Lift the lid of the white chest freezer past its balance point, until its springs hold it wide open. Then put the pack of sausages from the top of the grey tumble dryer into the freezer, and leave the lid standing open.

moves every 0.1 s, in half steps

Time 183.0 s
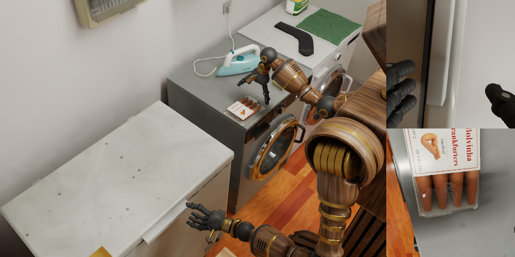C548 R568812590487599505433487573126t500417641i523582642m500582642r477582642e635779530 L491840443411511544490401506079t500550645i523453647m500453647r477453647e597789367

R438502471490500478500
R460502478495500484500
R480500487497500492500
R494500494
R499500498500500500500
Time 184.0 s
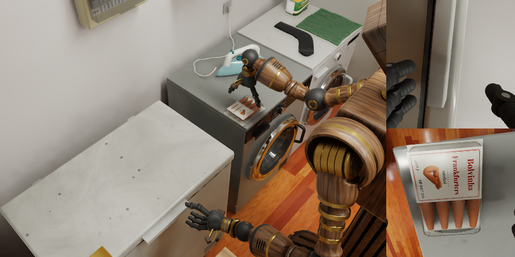C548 R558814585500600500432500573126t500419642i523578644m500578644r477578644e624769531 L490840444411511544490401506079t500550645i523453647m500453647r477453647e596790368

R510556505t500503502i500496502m500496502r500496502 L465508527
R510564505i500496502m500496502r500496502 L463504524
R507556503t500503502 L470492517
R503542501t500505502i500493501m500493501r500493501 L481480508
R502528499t500505501i500495500m500495500r500495500 L492470503501502502500
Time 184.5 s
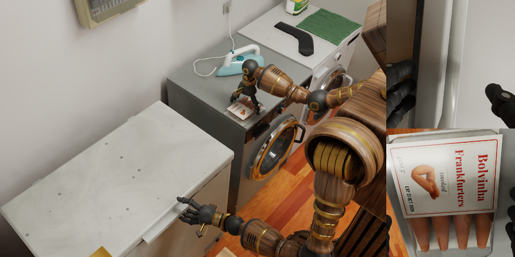C548 R560829586500600500432500573126t500423644i523572647m500572647r477572647e626771531 L482839450411511544490401506079t500550645i523453647m500453647r477453647e591793374

R502516499t500505501i500496500m500496500r500496500 L500466500
Ri500496499m500496499r500496499 L503462501501500504500
Rt500505500i500496500m500496500r500496500 L501452502500500507500i500506500
Ri500496500m500496500r500496500 L501440502501502509500i500510500m500506500r500503500
Rt500504500i500495500m500495500r500495500 L502426503501502509500i500514501m500510501r500506501
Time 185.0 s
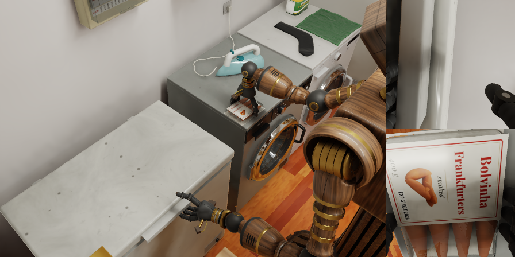C548 R560831586500600500432500573117t500430645i523564647m500564647r477564647e626771531 L481830450411508545494400505086t500549645i523443646m500445646r477448646e590790369

Rt500504500 L501420504501502509500i500516501m500511501r500507501
Rt500504500i500495500m500495500r500495500 L497416507500502512500i500516501m500511501
Rt500501500i500499500m500499500r500499500 L495410510502502513500i500516500r500504500
Rt500504501i500499500m500499500r500499500 L492402513502502513500i500516500m500509500r500501500
R502500499t500507502i500498501m500498501r500498501 L489398517500502512500i500516500r500499500
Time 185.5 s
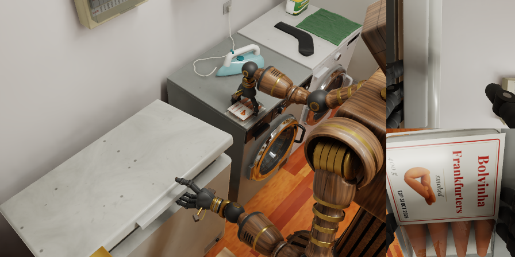C548 R560831586500600500432500573112t500431645i523561647m500561647r477561647e626771531 L480807452412498547504400503079t500550645i523448646m500453647r477454647e585785361

L484396520500500512500i500516500
Rt500508502i500496501m500496501r500496501 L482396524503500512500i500516500
Rt500507501 L479396526502500511500i500517500m500504500r500499500
L474398529502500511500m500503500r500499500
Ri500496500m500496500r500496500 L471400533502500511500i500517500m500502500
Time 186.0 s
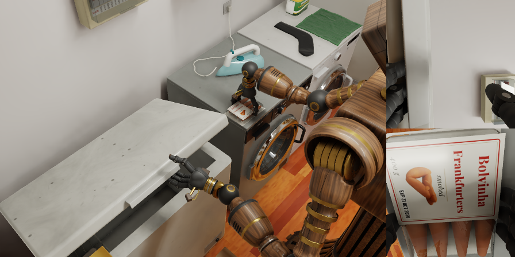C548 R560831586500600500432500573109t500434645i523560647m500560647r477560647e626771531 L474780459413489547513401501076t500550645i523451646m500456647r477453647e572781360

L468404535503500508500m500501500
L465406537503500508500m500499500
L462406541503500508500
L459408543503500505500i500516500m500499500
L456412546505502504500m500499500
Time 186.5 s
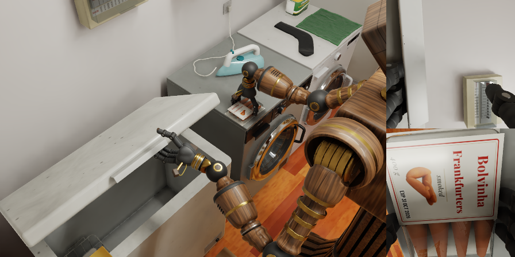C548 R560831586500600500432500573107t500434645i523559647m500559647r477559647e626771531 L463755470414482547519402497077t500550645i523453647m500455647r477452647e558782371

L454416547507504503500m500499500
L451418549507504503500i500513499m500499500
Rt500507501i500496500m500496500r500496500 L447422551508502502500i500511499m500499500
L444426553509502503500i500509499m500499500r500504500
L443430556508502502500i500508499
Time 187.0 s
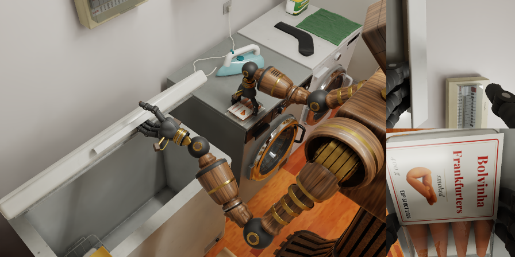C548 R560831586500600500432500573106t500435645i523558646m500558646r477558646e626771531 L449734483416477549520403489079t500550645i523457647m500453647r477448646e546782393

L440434558508502502500i500507499r500507501
L437436560510502501500i500506499r500508501
L434442564509502499500i500505499r500510501
R504498499 L434446567507502500500i500504499r500510501
R515498497 L432450568504502499500i500502500r500510501
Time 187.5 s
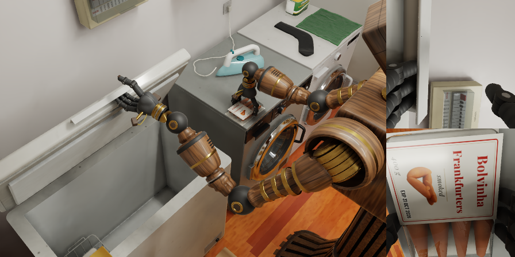C548 R560831586500600500432500573105t500435645i523558646m500558646r477558646e627772531 L431718500417475550519403482079t500550645i523458646m500453647r477450647e535775420

R528500496 L431454566503500498500i500501500r500509500
R545500492 L434460564502500496500i500499500r500508500
R556500490 L437466560501500494500i500498500
R557500489 L442470554500500493500i500496500
R551502491503500501500 L449476550500500493500i500495500r500505500
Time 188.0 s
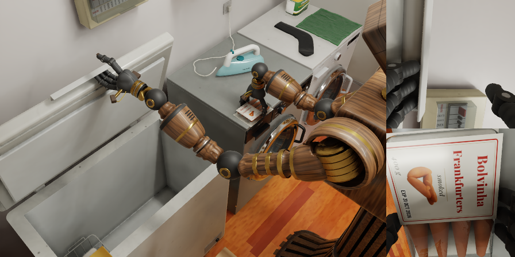C548 R572831584499600500432499573105t500436645i523558646m500558646r477558646e636781526 L413709517416478550514403481079t500550645i523457647m500453647r477455647e526755442

R539506494509500506500 L453482545498500494500r500503500
R526514495516500513500 L460486538498500494500
R512520497520500520500 L469490530498500494500r500501501
R505522497523500521500 L484494515498500494500i500499500r500500501
R503520498518500517500 L503500493
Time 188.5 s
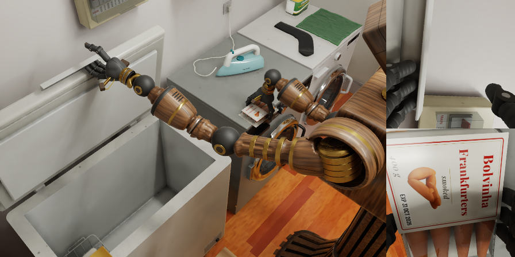C548 R578833583486598515433480571109t500433644i523559646m500559646r477559646e647791516 L404705526416483551509402483079t500550645i523453647m500453647r477455647e522738451

R502516499512500511500 L519506478r500500501
R500510500506500506500 L527506473r500500499
L525504476r500498499
L514502489
R498506501500500500500
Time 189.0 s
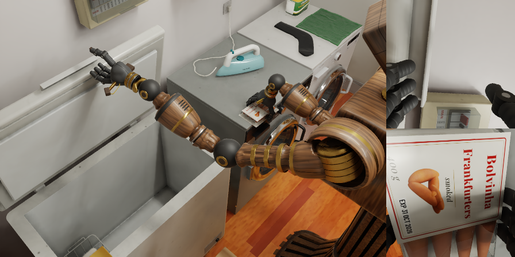C548 R578835583481596520434472570108t500434644i523560646m500559646r477559646e650793512 L409706520415484551508402483079t500550645i523453647m500453647r477454647e524749446

hold
Lr500499500
hold
Rt500509502i500494501m500495501r500495501 Lt500497500i500503500m500503500r500503500
Rt500515503i500491502m500492502r500492502 L505500497t500495500i500505500m500505500r500505500
Rt500522503i500488502m500488502r500489502 L512502492501500497500i500505500m500505500r500505500
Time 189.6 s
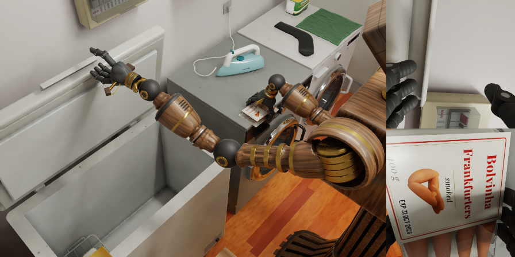C548 R578835583481596521434472570107t500435644i523559646m500559646r477559646e650793512 L410706520416484551509402483075t500548645i523455647m500455646r477455646e524749446

Ri500487502r500488502 L523502492501500490500t500496500i500505500m500505500r500505500
Rm500488501r500488501 L533496495502500482500i500504500m500504500r500504500
Rt500519502m500487501 L538494504504498473500t500496500
Ri500487501 L541494512507498467500t500497500
R499502498 L543494515508498464500t500499500
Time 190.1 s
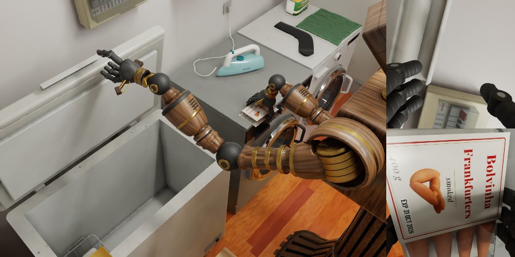C548 R578835583480596521434471570103t500437645i523559646m500558646r477558647e650793512 L418706520413499550489403479065t500543645i523460647m500460647r477460646e527753446

R499496498 L540498514505496463500t500496500i500503500m500503500r500503500
R499482498 L540506517505496463500t500498500i500501500m500501500r500501500
R498464501 L539510520505496463500
R494448506498498501500 L539512523505496463500i500499500m500499500r500499500
R489440509495498503500 L537516521505496463500
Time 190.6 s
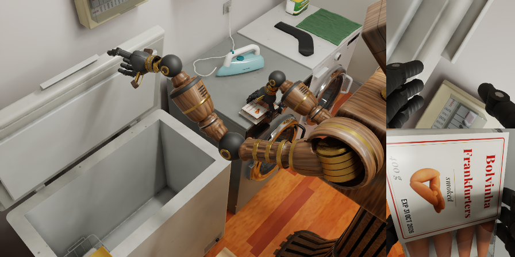C548 R578829583480596520434472570103t500437645i523558646m500558646r477558647e649792513 L429709525416526547458413473062t500541645i523461647m500461647r477461647e529748454

R479436519489496509500 L539518523505494463500
R466436529484494515500 L539520523503494465500
R455444534478494521500 L540520524503494465500
R449448531478492524500 L541524526503494465500
R438448521476492525500 L542522525505494463500
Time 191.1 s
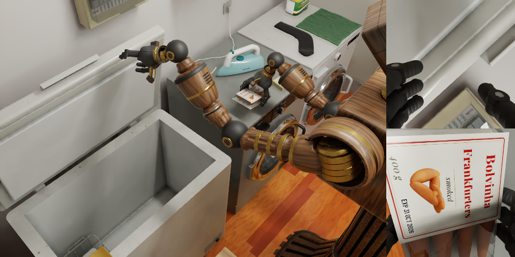C548 R567814590466594503434473570103t500437645i523558646m500558646r477558647e645785530 L440715531426551544434433467062t500541645i523461647m500461647r477461646e531742462

R430452510477492527500 L543522522504494462500
R422456498477494527500 L542522520502494463500
R415462491478494529500 L543524522503494465500
R409462485481494529500 L545524525503494465500
R407464482481496529500 L547524524502494463500
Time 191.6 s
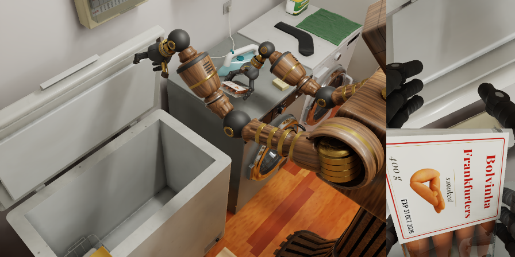C548 R545802589444581482436472572103t500437645i523558646m500558646r477558647e636773540 L452723538445572543417460460062t500541645i523461647m500461647r477461646e533735468

R406464480481498529500 L547524522502492463500
R408462479484498530500 L547524522503492465500
R407458475484498530500 L549526523503492465500
R410456472484500530500 L549526523500494464500
R414456470484502530500 L551526524500494464500
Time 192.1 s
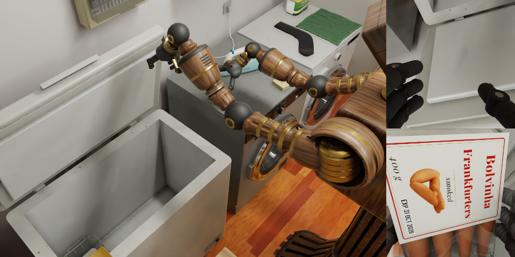C548 R519792583426559468443469576103t500437645i523558646m500558646r477558647e625761543 L466730545469586541412490454062t500541645i523461647m500461647r477461646e534729471

R416454466484502530500 L552528526500492464500
R417450461486502530500 L552532526500492464500
R420448457486504530500 L554536524500492464500
R426452453486506526500 L551538524502492466500
R433456453488506522500 L549536523501492468500
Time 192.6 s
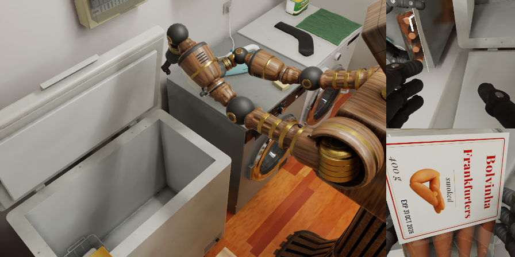C548 R497779573413532464454466582103t500437645i523558646m500558646r477558647e615749541 L480740552496592540418519447062t500541645i523461647m500461647r477461646e536726474

R451466461492504517500 L538530518501494476500
R469476475496504512500 L525518512500496486500
R487486487497502507500 L513508506500498493500
L506500501
hold
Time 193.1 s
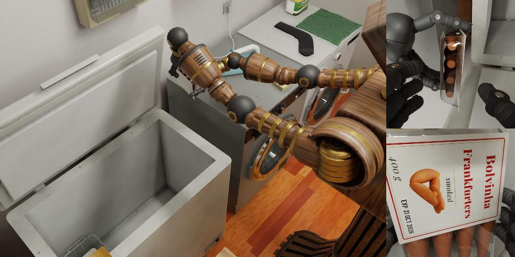C548 R489773567409522465459466585103t500437645i523558646m500558646r477558647e611745539 L487745556507591540423530444062t500541645i523461647m500461647r477461646e537726474

hold
hold
hold
hold
R502496499 L503496498
hold
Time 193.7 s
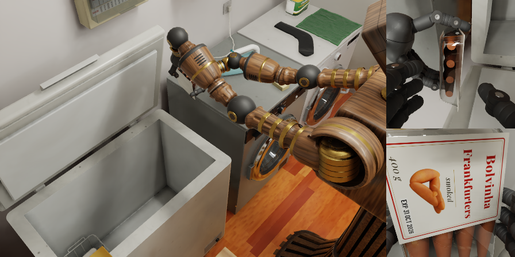C548 R489773567409522465459466585103t500437645i523558646m500558646r477558647e611745539 L487745555507591540423530444062t500541645i523461647m500461647r477461646e537726474

hold
L504512502500498500500t500498500i500502500m500502500r500502500
L507524510501494497500t500495500i500505500m500505500r500505500
L507534515
R502496499 L505538516t500495500i500505500m500505500r500505500
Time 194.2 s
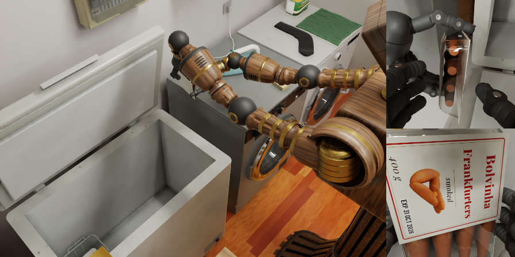C548 R489773567409522465459466585103t500437645i523558646m500558646r477558647e611745539 L487751558507591540425531442055t500537645i523465647m500465647r477465647e538728475

L506534513t500495500i500505500m500505500r500505500
L504520509500498500500t500495500i500505500m500505500r500505500
L503510505t500495500i500505500m500505500r500505500
L503500501500500500500t500495500i500505500m500505500r500505500
Lt500495500i500505500m500505500r500505500
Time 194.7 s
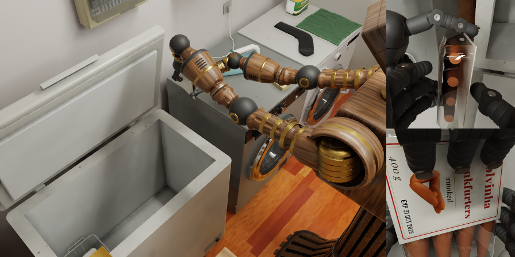C548 R489773567409522465459466584103t500437645i523558646m500558646r477558647e611746539 L488755560507591540425531442042t500531645i523472647m500472647r477472647e539729475

Lt500495500i500505500m500505500r500505500
Lt500495500i500505500m500505500r500505500
Lt500494500i500505500m500505500r500505500
Lt500494500i500505500m500505500r500505500
Lt500495500i500505500m500505500r500505500
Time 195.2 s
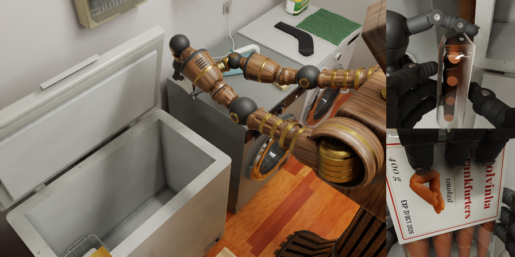C548 R489773567409522465459466584104t500437645i523558646m500558646r477558647e611746539 L488755560507591540425531442028t500524645i523479647m500479647r477479647e539728475

Lt500494500i500505500m500505500r500505500
Lt500498500i500501500m500501500r500501500
R502498499t500514502i500491501m500491501r500492501 Lt500492497i500503499m500503499r500503499
Rt500505501i500497500m500497500r500497500 Lt500485494i500506497m500506497r500506497
R503498501t500499500i500501500m500501500r500501500 Lt500481493i500509497m500509497r500509497
Rt500499500i500502500m500502500r500502500 L502498499t500483493
R504498499t500498500i500503500m500503500r500503500 Li500509497m500509497r500509497
Rt500498500i500504500m500504500r500504500 Lt500484494i500510497
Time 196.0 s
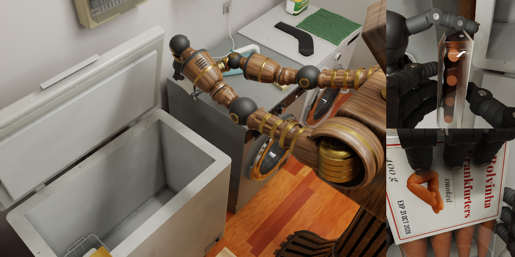C548 R489773567409522465459466584111t500432644i523561646m500561646r477561646e612746539 L488756560507591540425531442022t500521644i523480646m500480646r477481646e539729475

Rt500491500i500513500m500512500r500513500 Lm500509497
R503496501t500488498i500516498m500516498r500516498
R506496501t500489497
R512496504t500494498
R523494506t500498500i500501500 L501496497
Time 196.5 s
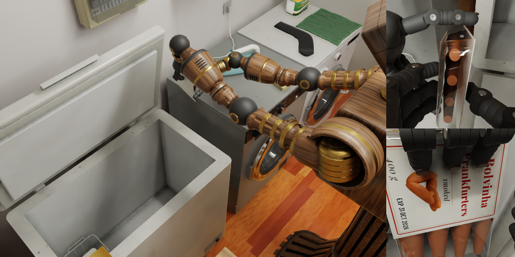C548 R490773567409522465459466584126t500420642i523578645m500577645r477577645e613748538 L488756560507591540425531441022t500521644i523481646m500481646r477481646e539729475

R539490515t500500501 L497502495500498500500
R553486527499500503500t500501501 L495512492497494499500
R561482542501498504500 L487526484496488498500
R558482548501496504500 L480542477495482496500
R542484542501496504500 L471558471492476495500
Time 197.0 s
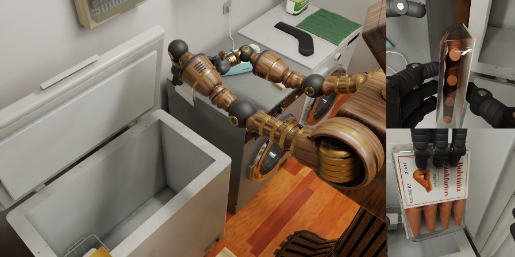C548 R504769576409521464459465584126t500420643i523578645m500578644r477577645e621758541 L485762557505593537431530434022t500521644i523481646m500481646r477481646e538732474

R526490529 L467570464490472495500
R511492514 L463576457487470494500
R504496502 L466578455488468493500
L469578456490468495500
L472580454488468496500
